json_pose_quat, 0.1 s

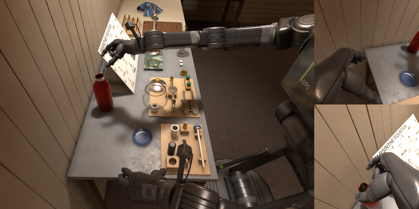R 744 -294 281, 75 29 -59, 36 -93 0, 43, tips 15 6 125, 15 85 126, 6 44 74, -10 40 66, -21 39 59. L 592 161 208, 0 -62 -78, -100 0 0, 96, tips 15 12 123, 21 -106 124, 4 -106 125, -13 -107 122, -28 -104 102. Base. Camera 590 401 762, -7 -67 -74, -100 5 4
{"right": {"position": [0.744, -0.294, 0.281], "rotation": [0.082, -0.878, -0.162, -0.444], "gripper": 0.043, "thumb": [0.015, 0.006, 0.125], "index": [0.015, 0.085, 0.126], "middle": [0.006, 0.044, 0.074], "ring": [-0.010, 0.040, 0.066], "little": [-0.021, 0.039, 0.059]}, "left": {"position": [0.592, 0.161, 0.208], "rotation": [0.234, 0.666, -0.669, 0.233], "gripper": 0.096, "thumb": [0.015, 0.012, 0.123], "index": [0.021, -0.106, 0.124], "middle": [0.004, -0.106, 0.125], "ring": [-0.013, -0.107, 0.122], "little": [-0.028, -0.104, 0.102]}, "base": [0.000, 0.000, 0.000]}

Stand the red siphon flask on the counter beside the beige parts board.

{"right": {"position": [0.777, -0.289, 0.238], "rotation": [0.068, -0.881, -0.130, -0.450], "gripper": 0.046, "thumb": [0.015, 0.004, 0.124], "index": [0.015, 0.089, 0.125], "middle": [0.006, 0.043, 0.074], "little": [-0.021, 0.040, 0.059]}, "left": {"position": [0.584, 0.136, 0.165], "rotation": [0.324, 0.627, -0.628, 0.328]}}
